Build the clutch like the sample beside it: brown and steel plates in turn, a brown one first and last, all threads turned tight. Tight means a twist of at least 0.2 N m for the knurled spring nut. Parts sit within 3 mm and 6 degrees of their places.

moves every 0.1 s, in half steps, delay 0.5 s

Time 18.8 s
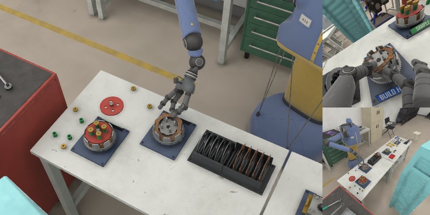C552 R499910558457556429445547570047t500494675i515603672m485525675e508815718

R506496502
R514492517m500500499e498524527
R523488532m500502499e499538546
R524488540m500504499
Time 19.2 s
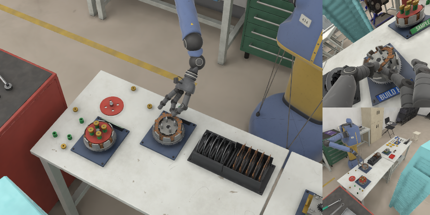C552 R499910558457556429445547570041t500498673i515603672m485522676e508815718

R523490538m500503501
R516492521t500498501m500501502
Rt500497501
Rm500499502
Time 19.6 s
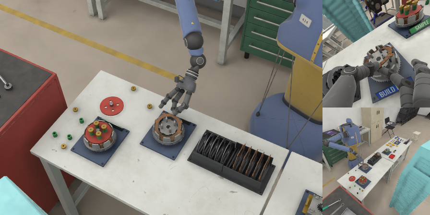C552 R501909560457556429445546570040t500498673i515603672m485520675e508817720

Rt500498500
hold
Rt500499500
R502496501
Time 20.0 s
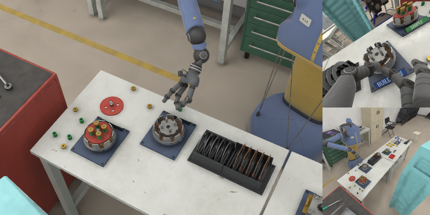C552 R505908566457556429445547569042t500498673i515603672m485523676e509820728

R502496501
hold
hold
R516480490
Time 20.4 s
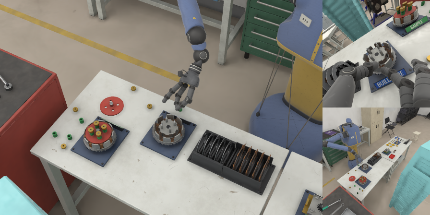C552 R505908566457556429445547570045t500495673i515603672m485522678e509820728

R531462479499504494500
R537460468501518480500e495486446
R536466463500530466500e493494424
R532472462499538457500e496484411
R528474463500542453500e501468408
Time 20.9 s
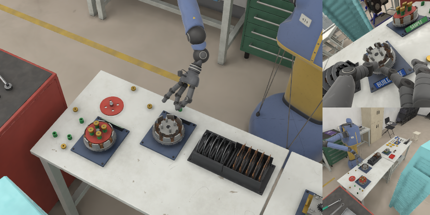C552 R504908566457556429445547570045t500495674i515603672m485522678e509820728

R528476463500544450500e506464411
R530478460499550448500
R531478456499552442500
R531482453499554439500
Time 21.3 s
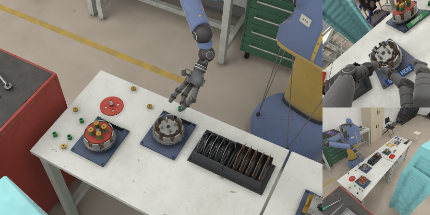C552 R511901560458561433460554574045t500495674i515603672m485522678e508816717

R530486455499554439500
R531488453499554439500e505508444
R531490453499550442500
R531492450498546446500
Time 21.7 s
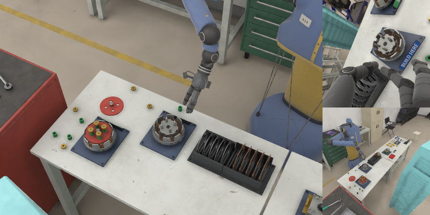C552 R517897553463575445508561579045t500495674i515603672m485522678e509809699

R531504453499536457500
R529512456499522476500
R522514467498510490500
R514508483
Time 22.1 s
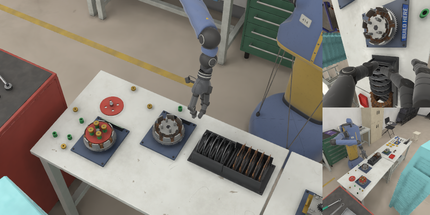C552 R523895543481588456563545563045t500495674i515603672m485522678e511809685

hold
hold
hold
hold
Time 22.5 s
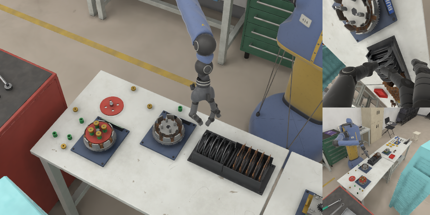C552 R530896533498591458588522542045t500495674i515603672m485522678e511814675

hold
R503498497
hold
hold
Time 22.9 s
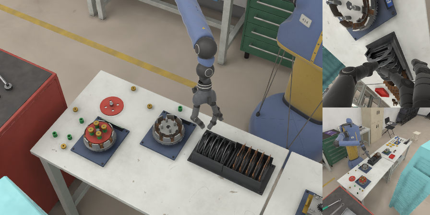C552 R531897531499590457589521541045t500495674i515603672m485522678e511815674

hold
R496512492502498501500
R492528485503498500500
R490534484
R493530486
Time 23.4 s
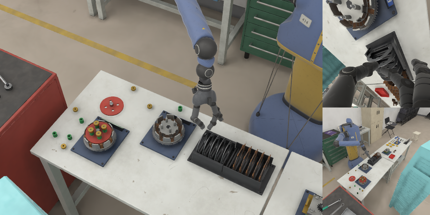C552 R531897530499590457589521541045t500495674i515603672m485522678e511815673

R495528491e500514490
R498524493
R499510494
R501502498
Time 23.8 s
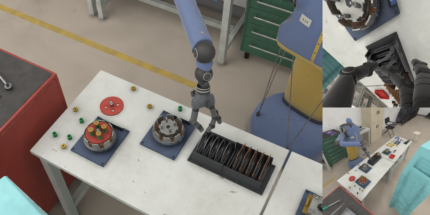C552 R530902528499591458589520542045t500495674i515603672m485522678e512817671

hold
hold
Rt500510494m500491501
Rm500483494
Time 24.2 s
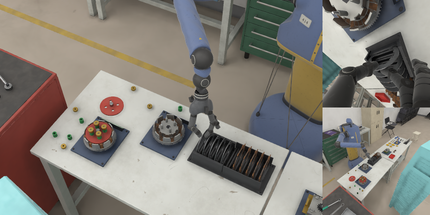C552 R528908526499591458589520542045t500495674i515603672m485522678e512819669

Rm500483494
Rt500504497m500483493
Rm500483492
hold
Rt500506497
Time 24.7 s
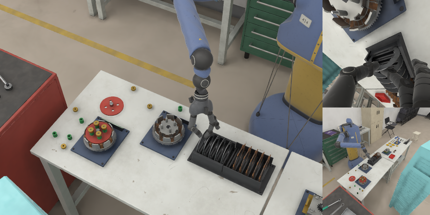C552 R528908526499591458589520542038t500500671i515603672m485518679e512820669

Rt500507497
Rt500509497
hold
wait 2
R503484500
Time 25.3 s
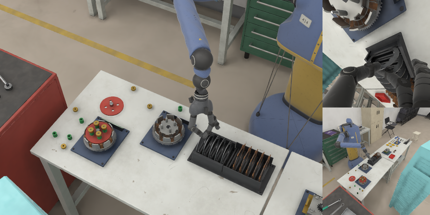C552 R528908526499591458589520542033t500501669i515603672m485511676e512820669

R503468500
R503452500
R504440501
R504414501
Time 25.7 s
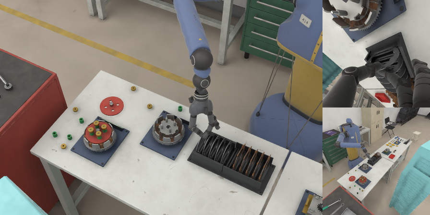C552 R528908526499591458589520542032t500503670i515603672m485513676e512820669

R502396501502500501500e513444497
R493394505502496504500
R485402511500490510500
R483432520495480525500
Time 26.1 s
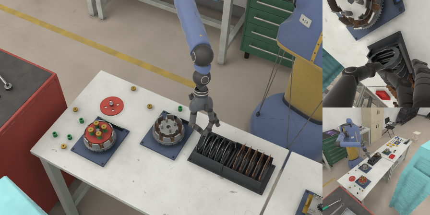C552 R528901526499591458589520542032t500503670i515603672m485513676e512817669

R482458524492466540500
R484482531491456552500
R486492533488452558500e488494571
R485504537487450559500e485508584
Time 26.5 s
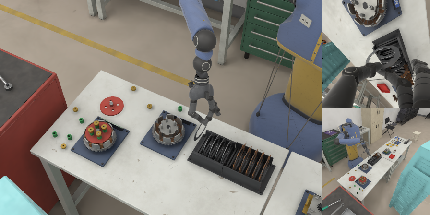C552 R527880527498591458587522544032t500504670i515603672m485513676e514806670

R484512538487448559500
R480524543489448561500
R478526542487450559500e482548612
R478528539488454552500e487550609
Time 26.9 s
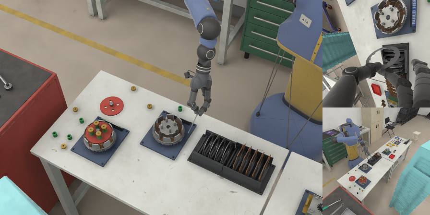C552 R522873533482585450561549562032t500504670i515603672m485513676e514799679

R481526536489458548500e491558604
R479530535490460546500
R476532532489460545500
R473534532490460544500
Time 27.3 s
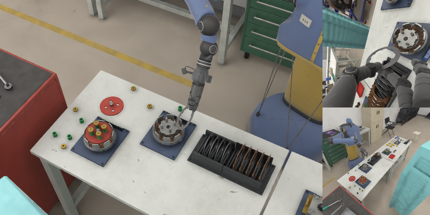C552 R517876541469568434506571570031t500504670i515603672m485513676e511803698

R462542536491464539500
R451550537490470534500
R455552533492480522500e508550553
R469546521e504530527
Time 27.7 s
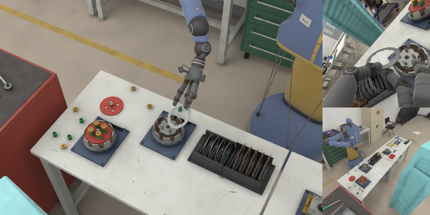C552 R512882548470552420460569560031t500504670i515603672m485513676e509814719

R487530510
hold
R503498500
hold
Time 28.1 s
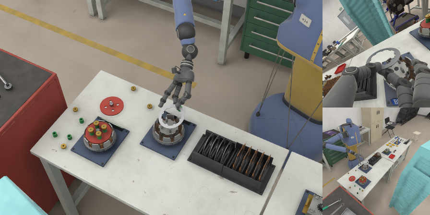C552 R502892556478540411430557543031t500504670i515603672m485512676e510828737

hold
R503508497509498505500
R505522494521498509500
R505532494522500508500
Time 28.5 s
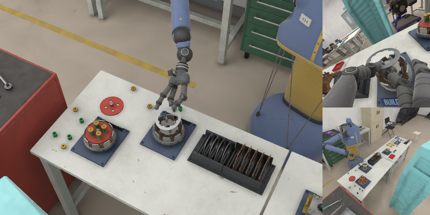C552 R499898557479539410428556541031t500504670i515603672m485512676e510832740

R503538497516500506500
R503540500t500500497
R502536501t500499496
R501524498505500497500t500498496e497498482
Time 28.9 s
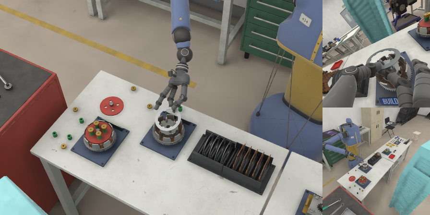C552 R499900557479542412427553543031t500504670i515603672m485512676e510831739

R499508494514500493500t500501497e496482473
R500498490516500493500t500506498e497474469
R499498492518500491500
R499498494512500495500
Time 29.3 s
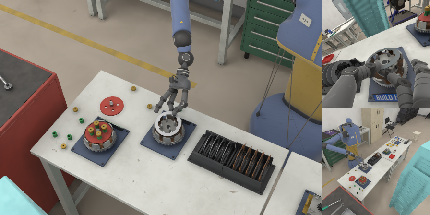C552 R500909557477550416425546547033t500502669i515603672m485511676e509830733

hold
R502496501
R502494501500500500500
R503496500
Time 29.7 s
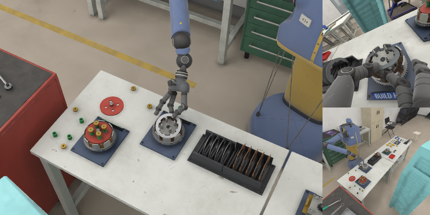C552 R499912555480558421427545551034t500499668i515603672m485508674e508827729

Rt500498502m500499499
Rt500496503m500509500
Rt500494504m500508499
Rt500494503m500508499
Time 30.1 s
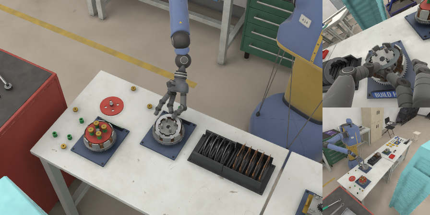C552 R499912555481561423428545553034t500500669i515603672m485509675e508825726

Rt500497501m500509499
Rt500502498m500509501
Rt500504498m500505502
Rt500504498m500504503
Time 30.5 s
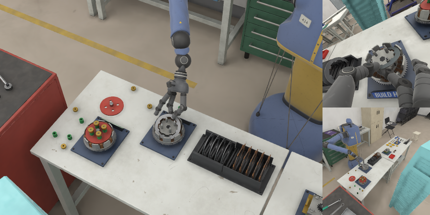C552 R499912555481561423428545553038t500498671i515603672m485514675e508825726

Rm500501503
Rm500500503
Rm500498502
Rm500497500
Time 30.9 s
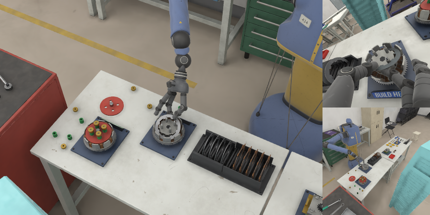C552 R499912555481561423428545553046t500495671i515603672m485523674e508825726

Rm500496498
Rm500499497
Rm500503498
Rm500505498
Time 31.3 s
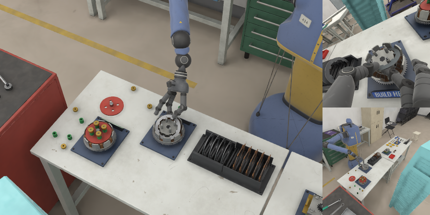C552 R499912555481561423428544553043t500498670i515603672m485524678e508825726

R510494513m500506498
R520490529m500506500
R525486539
R528486539t500499501m500498503
R520492527t500498502m500495503
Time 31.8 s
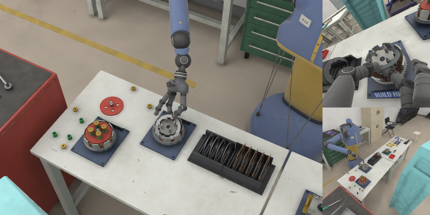C552 R499912555481561423428545553042t500498670i515603672m485521676e508825726

R508496509t500498502
Rt500498502
hold
Rt500499501
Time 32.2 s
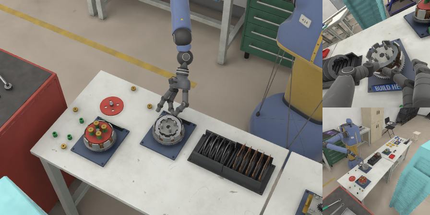C552 R502910560481561423428545553045t500498670i515603672m485528675e509825731

hold
R504496501
R504496501
hold
